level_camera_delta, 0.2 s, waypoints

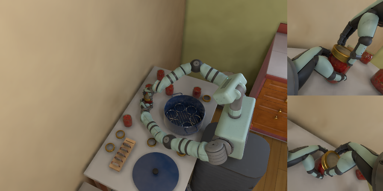R -26 1413 1194, -1 100 -1, -69 0 73, 57, tips 13 5 105, 18 75 106, 3 75 105. L -24 1464 1196, 55 34 76, 81 0 -58, 59, tips 13 -3 104, 18 -74 106, 3 -76 105. Base. Camera 2345, -3 76 65, 100 4 0

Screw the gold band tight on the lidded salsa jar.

R500500499500549499485t504540491i499471495m500483497 L499500499500500500485t503456489i499526496m501517497 B500500500
